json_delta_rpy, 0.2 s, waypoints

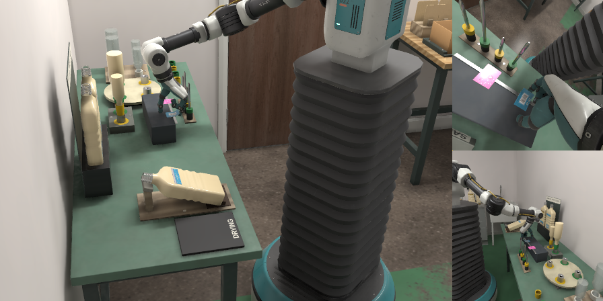R 287 -539 91, 25 -16 -96, -80 52 -30, 35, tips 15 13 124, 15 83 125, 6 43 74, -10 41 66, -21 39 59. Base. Camera 1414 731 987, -63 -56 -53, -67 74 1

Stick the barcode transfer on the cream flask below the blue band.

{"arm": {"position": {"x": -2.0, "y": 1.5, "z": -0.7}, "grip": 0.31, "thumb": {"thumb_x": 0.0, "thumb_y": 3.6, "thumb_z": 0.0}, "index": {"index_x": 0.0, "index_y": -4.7, "index_z": 0.5}, "middle": {"middle_x": 0.0, "middle_y": 0.8, "middle_z": -0.7}, "ring": {"ring_x": 0.0, "ring_y": -0.8, "ring_z": -0.6}, "little": {"little_x": -0.4, "little_y": 0.0, "little_z": 0.2}}, "base": {"forward": 0.1, "left": 0.1, "turn_left": 0.0}}
